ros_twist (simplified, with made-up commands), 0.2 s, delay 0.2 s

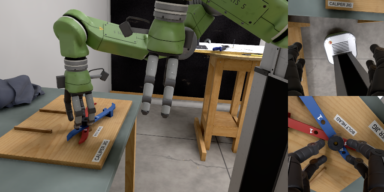R 494 -80 56, 0 0 -100, -44 90 0, 40, tips 18 -28 146, 18 28 147, -18 28 146, -18 -27 147. L 303 81 195, 6 -10 -99, -23 -97 9, 126, tips 18 74 147, 18 -74 147, -18 -74 147, -18 74 147. Base. Camera 396 509 349, -14 -93 -35, -99 13 4

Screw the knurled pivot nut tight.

right_twist: {linear: {x: -0.033, y: 0.016, z: 0.004}, angular: {x: 0.00, y: 0.00, z: 2.17}}
right_gripper: {position: 0.041}
right_thumb: {thumb_x: 0.000, thumb_y: 0.000, thumb_z: 0.000}
right_index: {index_x: 0.000, index_y: 0.000, index_z: 0.000}
right_middle: {middle_x: 0.000, middle_y: 0.000, middle_z: 0.000}
right_ring: {ring_x: 0.000, ring_y: 0.000, ring_z: 0.000}
left_twist: {linear: {x: 0.000, y: 0.000, z: 0.000}, angular: {x: 0.00, y: 0.00, z: 0.00}}
left_gripper: {position: 0.126}
left_thumb: {thumb_x: 0.000, thumb_y: 0.000, thumb_z: 0.000}
left_index: {index_x: 0.000, index_y: 0.000, index_z: 0.000}
left_middle: {middle_x: 0.000, middle_y: 0.000, middle_z: 0.000}
left_ring: {ring_x: 0.000, ring_y: 0.000, ring_z: 0.000}
cmd_vel: {linear: {x: 0.000, y: 0.000}, angular: {z: 0.00}}
